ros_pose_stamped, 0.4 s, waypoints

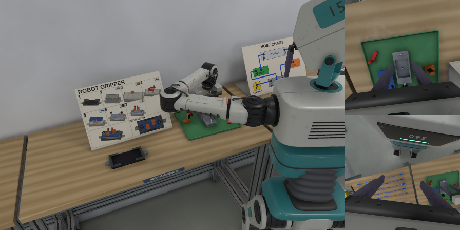R 290 -21 321, 0 0 -100, 0 100 0, 128. L 387 368 51, 0 0 -100, -34 94 -1, 65. Base. Camera -736 478 868, 81 5 -59, 3 -100 -5
right_pose: {position: {x: 0.2901, y: -0.0214, z: 0.3207}, orientation: {x: 0.000, y: -1.000, z: 0.000, w: 0.000}}
right_gripper: {position: 0.1280}
left_pose: {position: {x: 0.3874, y: 0.3684, z: 0.0508}, orientation: {x: -0.174, y: 0.985, z: -0.002, w: 0.001}}
left_gripper: {position: 0.0648}
base: {forward: 0.0000, left: 0.0000, turn_left: 0.000}

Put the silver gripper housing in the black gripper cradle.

right_pose: {position: {x: 0.2902, y: -0.0213, z: 0.3207}, orientation: {x: 0.000, y: -1.000, z: 0.000, w: 0.000}}
left_pose: {position: {x: 0.3888, y: 0.3672, z: 0.0235}, orientation: {x: -0.174, y: 0.985, z: -0.002, w: 0.001}}
left_gripper: {position: 0.0642}
